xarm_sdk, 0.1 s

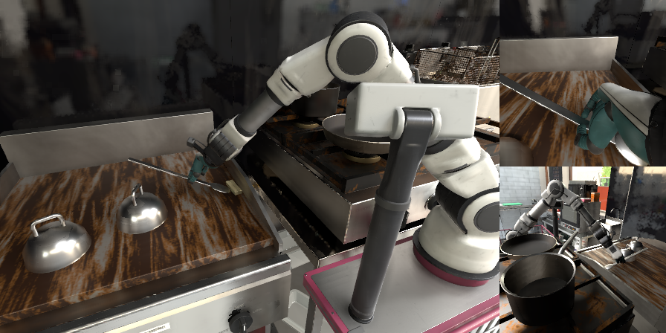R 780 443 51, 14 54 -83, 96 -29 -2, 6, tips 17 30 108, 18 58 110, 6 45 63, -10 43 55. Camera -6 533 497, 83 -32 -46, -36 -93 -1
arm.set_servo_cartesian([779.9, 443.4, 50.7, -178.6, -33.8, 72.6])
arm.set_gripper_position(54)
arm.move_thumb(16.7, 30.2, 108.0)
arm.move_index(18.0, 58.0, 110.1)
arm.move_middle(6.3, 44.7, 62.8)
arm.move_ring(-10.3, 43.0, 55.4)

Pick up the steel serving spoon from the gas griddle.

arm.set_servo_cartesian([785.1, 442.7, 49.1, -177.4, -34.2, 71.5])
arm.set_gripper_position(0)
arm.move_thumb(15.9, 39.2, 100.0)
arm.move_index(22.2, 40.0, 97.2)
arm.move_middle(6.4, 44.8, 62.8)
arm.move_ring(-10.2, 43.1, 55.3)
